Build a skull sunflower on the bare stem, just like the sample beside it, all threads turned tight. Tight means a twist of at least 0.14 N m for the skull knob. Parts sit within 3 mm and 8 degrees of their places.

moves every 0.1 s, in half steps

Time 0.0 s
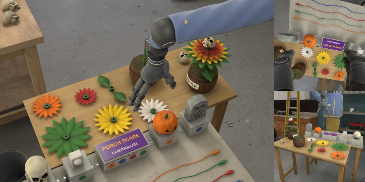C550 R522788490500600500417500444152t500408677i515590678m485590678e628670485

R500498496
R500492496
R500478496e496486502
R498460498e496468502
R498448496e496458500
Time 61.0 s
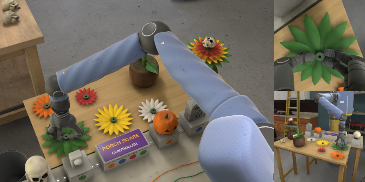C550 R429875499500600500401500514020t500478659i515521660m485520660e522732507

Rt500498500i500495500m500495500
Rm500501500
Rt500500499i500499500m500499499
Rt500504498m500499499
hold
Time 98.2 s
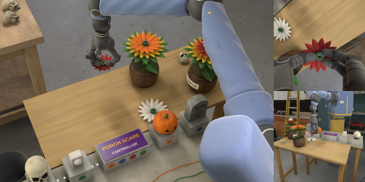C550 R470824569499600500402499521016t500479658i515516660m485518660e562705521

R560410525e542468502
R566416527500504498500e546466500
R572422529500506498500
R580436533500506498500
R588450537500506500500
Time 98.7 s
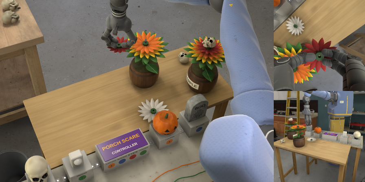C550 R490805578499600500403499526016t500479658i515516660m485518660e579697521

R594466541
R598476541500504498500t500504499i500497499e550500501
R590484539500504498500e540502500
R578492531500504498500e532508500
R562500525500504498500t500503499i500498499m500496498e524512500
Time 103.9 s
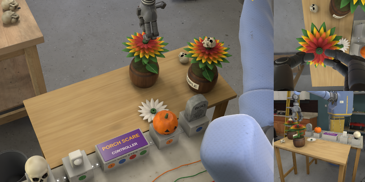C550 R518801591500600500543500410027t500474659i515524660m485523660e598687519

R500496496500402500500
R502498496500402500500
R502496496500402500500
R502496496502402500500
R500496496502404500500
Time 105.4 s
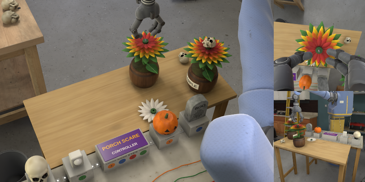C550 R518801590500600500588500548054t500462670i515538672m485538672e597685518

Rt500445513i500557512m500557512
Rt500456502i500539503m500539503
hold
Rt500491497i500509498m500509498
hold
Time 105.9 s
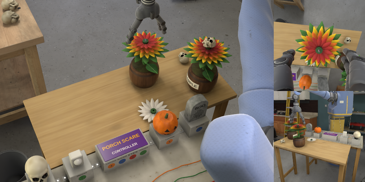C550 R518801590500600500588500548152t500409677i515588679m485588679e597685519

R504496498t500502500i500500499m500499499e496516504
R518492510502510500500t500511499i500489499m500489499e506532508
R538490526500524500500t500512500e508536508
R558490547500542502500t500511499i500490499m500490499e502528508
R567494563500560502500t500508500i500490500m500489500
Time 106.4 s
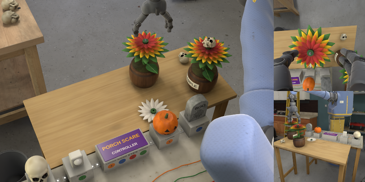C550 R527800599499600500596501527132t500422677i515577678m485576678e600690520

R565504575500570500500t500507500i500488500m500488500
R557518583500574500500t500506500i500488500m500488500
R539530578502570500500t500506500i500489500m500488500
R527540572502564498500t500506500i500489500m500488500
R519546562502560498500t500507500i500488500m500488500
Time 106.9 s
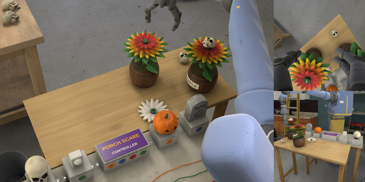C550 R539808620500600499593500464105t500432677i515560678m485558678e589699522

R523554550502558500500t500508500i500488500m500488500
R530560538502558500500t500509500i500489500m500495500
R540570528502562500500t500509500i500495500m500495500
R546582520502568500500t500510500i500496500m500496500
R556588511502562500500t500510500
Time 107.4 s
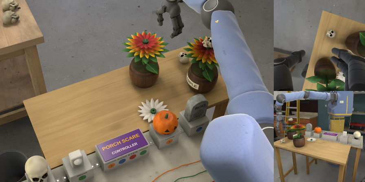C550 R549827631500600499557500418081t500445677i515548678m485548678e575718523

R560590503502548500500t500503500i500499500m500499500
R566590495502530500500t500505499i500493499m500493499
R564588489t500504500i500499500m500499500
R558578485t500508499i500495499m500494499
R550564485t500502500i500502500m500502500
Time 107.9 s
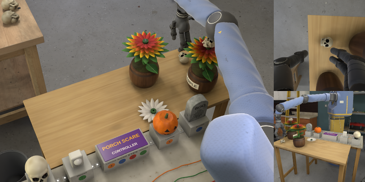C550 R564851631500600500542500409068t500453676i515544678m485544677e582733524

R540550484
R534538484m500503501
R520522486
hold
hold
hold
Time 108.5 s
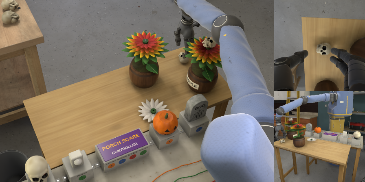C550 R570859630500600500542500409071t500452676i515546678m485546678e588737523

R504496492
R506500488t500501500i500499500m500499500
R510514480t500505500i500497500m500496500
R516526474500498500500t500501500i500499500m500499500
R514536476500496500500m500499500
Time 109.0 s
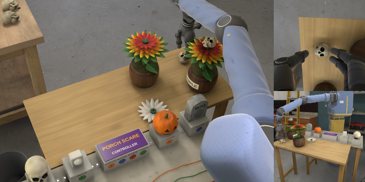C550 R571862628500600500543500410067t500455676i515544678m485544678e592737523

R510536482t500499500
R504530488500498500500
R502522490
hold
R502498492
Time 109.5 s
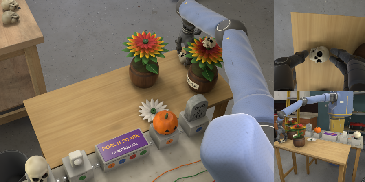C550 R572870626500600500544500410068t500454676i515545678m485545678e592741523

hold
hold
hold
hold
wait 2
Rt500505500i500495500m500495500
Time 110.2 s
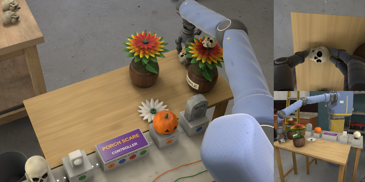C550 R572870626500600500544500410068t500454676i515545678m485545678e592741523

hold
Rm500495500
Rt500505500i500495500m500495500
Rt500505500i500495500m500495500
Rm500495499
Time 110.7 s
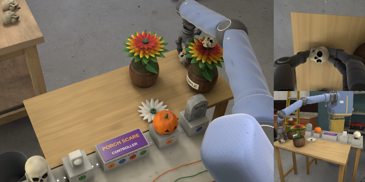C550 R572870626500600500544500410054t500461677i515537678m485538678e592741523

Rt500499500i500495500m500499500
Rt500503500i500499500m500497500
Rt500507499i500497499m500495499
Rt500511498i500495499m500493499
R500492492m500493498
R500482492i500493499m500492498
R498470494502500500500t500509498
R492456496506500502500
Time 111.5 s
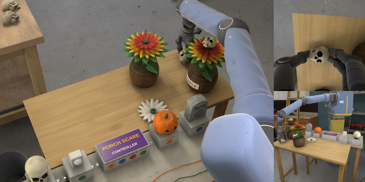C550 R572867626500600500544500410053t500462676i515537678m485537678e595739523

R482444496508500502500
R470430496510500502500
R456416494512500502500e526458502
R450406491512502502500e524456498
R446400489510500502500e514462500
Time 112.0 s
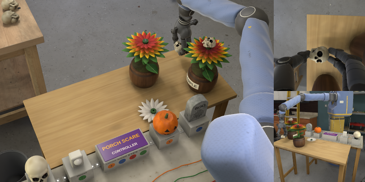C550 R562849626498599510544510411052t500462676i515537678m485537678e609725522

R446400487510500502500e510470498
R444400489508500502500e496470500
R444400489504500502500
R442404487502492500500
R440404485502466494500
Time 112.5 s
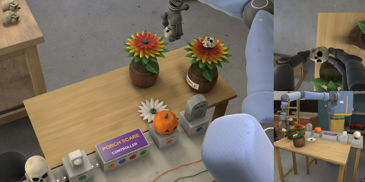C550 R547823624496598517546517413052t500462676i515537678m485537678e612716522

R438410479502438488500
R436414469500420486500
R436420459496414486500
R435428447494410486500e438458503
R435440435492410486500e444458499
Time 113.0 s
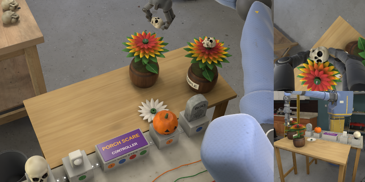C550 R530802616497599513593508464052t500462676i515537678m485537678e603705522

R439454421490410488500
R451472413490414490500
R465490416490424492500
R477500424490436494500
R485506440490454496500
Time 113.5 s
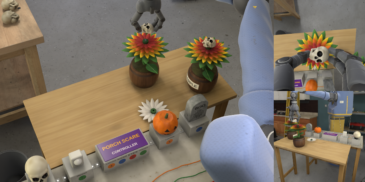C550 R518796596499600504593499536052t500462676i515537678m485537678e601699521

R490506456492472498500
R496504476494488500500
R500498490
hold
R502496496500500500500
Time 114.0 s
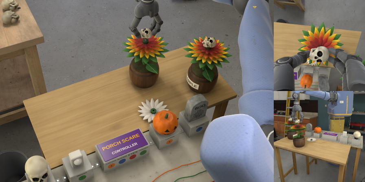C550 R517798590500600500588500548052t500462676i515537678m485537678e600699521

R500498496
R500508496
R500514496
R502512496
R502506496
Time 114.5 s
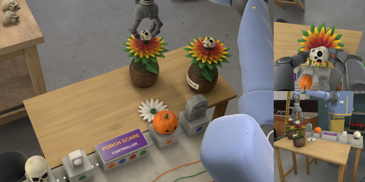C550 R516801590500600500588500548052t500462676i515537678m485537678e600701522

R502504496
R502502496
R502502496
R500500496
hold
hold
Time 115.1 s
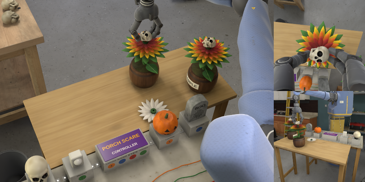C550 R517802590500600500588500548052t500462676i515537678m485537678e600701522

R500498496500522500500e490500500
R500496496500550500500
R500496498500574502500
R500498498500592502500
R502496498500598500500e488510502
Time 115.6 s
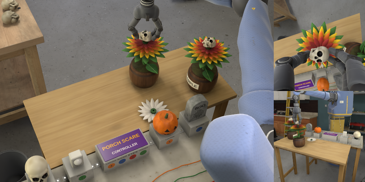C550 R517802591500600500600500500052t500462676i515537678m485537678e600702522

R502498498498596500500
R500498498500596502500e490506502
R502496498500596502500
R502496498500596502500e490504502
R502498498500598500500
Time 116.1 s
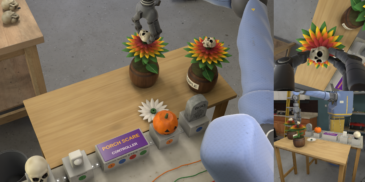C550 R517802592500600500563500422052t500462676i515537678m485537678e600703522

R502496498500596500500e486504502
R502498496500596502500e492504502
R504498496500596502500
R504496496500594500500e494502500
R504498496500596500500
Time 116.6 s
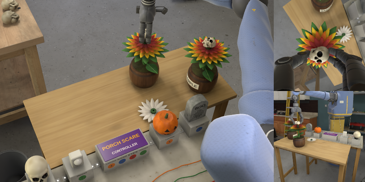C550 R518802592500600500480500402052t500462676i515537678m485537678e600703522

R502498496500596500500e492500500
R502498494500596500500
R502496494500596500500e494502500
R502498494500596500500
R502498494500596500500e494500500
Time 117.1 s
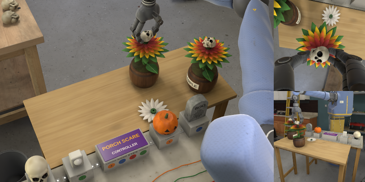C550 R518802591500600500411500454052t500462676i515537678m485537678e601704522

R502498494500596502500
R502496494500596502500e492500502
R502498494500596500500
R500498494500596500500e486500502
R500498494500596500500
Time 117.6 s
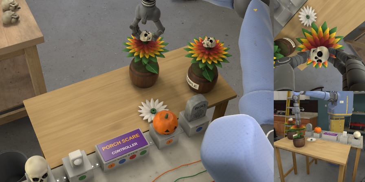C550 R518802590500600500408500540052t500462676i515537678m485537678e602703522

R500496494500596500500e488504502
R500498494500596502500e492502502
R498498494500596502500
R498496494500596500500e486504502
R500496496500574500500
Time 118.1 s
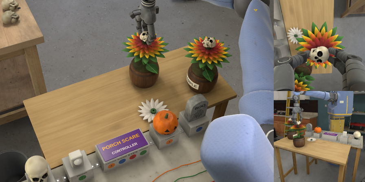C550 R518802590500600500474500597052t500462676i515537678m485537678e602704522

R500494496500536500500
R502492496e490496500
hold
hold
hold
Rt500507499i500494499m500495500
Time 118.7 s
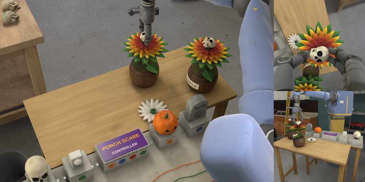C550 R518802590500600500489500599053t500462677i515537678m485537678e602703522

Rt500502500i500498500m500498500
Rt500499500i500501500m500501500
Rt500498500i500502500m500502500
Rt500497500i500503500m500503500
Rt500496500i500504500m500504500
Rt500492500i500508500m500507500
R500498496
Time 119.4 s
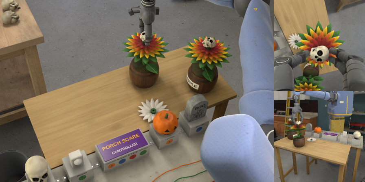C550 R518802590500600500489500599063t500457677i515542678m485542678e602703522

Rm500505500
hold
R500496496500496500500
R502496496500476500500
R504496496500454500500
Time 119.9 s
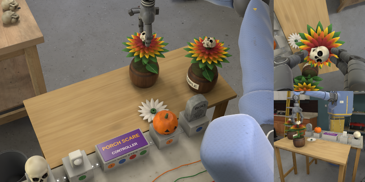C550 R518802590500600500482500598072t500452677i515546678m485546678e602703522

R504496496500428500500
R504496498502410500500e490492500
R502494498502404500500
R502492498500404500500
R502496500500406500500e486492500
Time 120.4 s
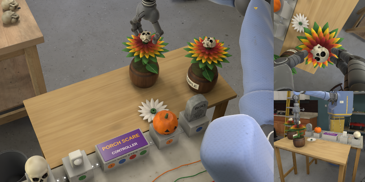C550 R518802590500600500418500557072t500452677i515546678m485546678e602701521

R502496500500404500500
R502494500502402500500
R502496500502400498500e482490500
R502496500502400498500
R498494500500400500500
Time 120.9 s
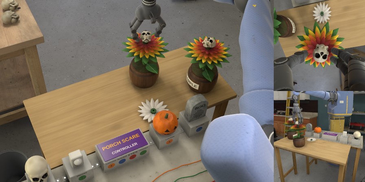C550 R518802591500600500405500470072t500452677i515546678m485546678e601697521

R500498498500402500500e480490500
R500496500502402500500
R498494498502402500500
R498496498502402498500e476488500
R496496498502402498500
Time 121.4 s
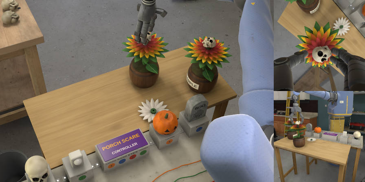C550 R518802592500600500466500406072t500452677i515547678m485546678e599694520

R496494496500402500500e478484498
R498496496500402500500
R500494496502402500500
R498494494502402500500e480484498
R498496494500400498500
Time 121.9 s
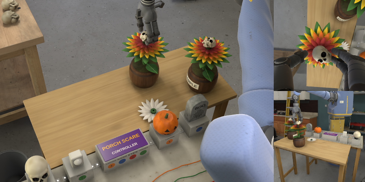C550 R517802592500600500554500416072t500452677i515547678m485546678e597688519

R498494494500400498500
R500496494502402500500
R500496494502402500500
R500496492500402500500
R502498492500400500500
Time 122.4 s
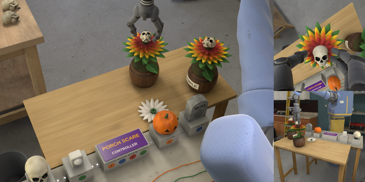C550 R516802591500600500600500492072t500452677i515547678m485547678e595685519

R502498492500400500500
R502496494500424500500
R500494496500464500500
hold
hold
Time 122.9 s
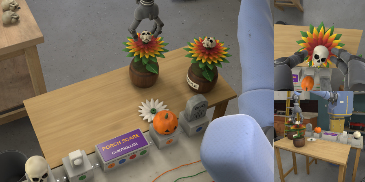C550 R517802590500600500590500544072t500452677i515547678m485547678e596685519

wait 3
R502496496
hold
hold
Rt500504500i500496500m500496500
Rt500505500i500495500m500495500
Rt500505500i500495500m500495500
Rt500505500i500495500m500495500
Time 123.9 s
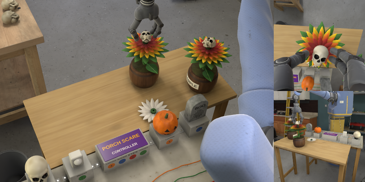C550 R517802590500600500590501544064t500456677i515543678m485542678e596685519

Rt500505500i500495500m500495500
Rt500505500i500495500m500495500
Rt500505500i500495500m500495500
Rt500505500i500495500m500495500
Rt500505500i500494500m500494500
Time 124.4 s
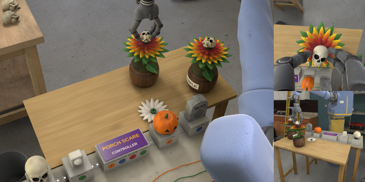C550 R517802590500600500590501544050t500464677i515536678m485535678e596685519

Rt500505500i500494500m500494500
Rt500505500i500500499m500494500
Rt500505500m500499500
R500496496t500502499i500497499m500498499
Rt500505498i500493499m500495498
Rt500507498i500490499m500492498
hold
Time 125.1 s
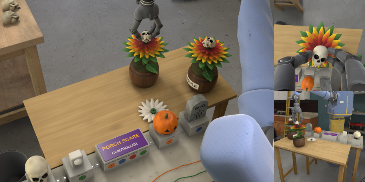C550 R517802590500600500590500544043t500468676i515534678m485532678e596685519

R500496496500502500500t500507498i500492499e490518506
R500496496500522500500e494526508
R500496498500548500500
R500496498500572500500
R500496498500590500500
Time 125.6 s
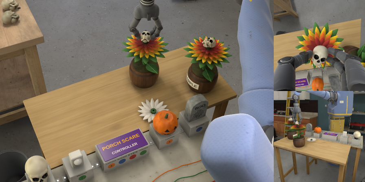C550 R517802591500600500599500514042t500468676i515534678m485532678e597689520

R500496500500598502500
R500496500500600502500e494520504
R500498500500600502500
R500498500500600500500
R502498500500598500500
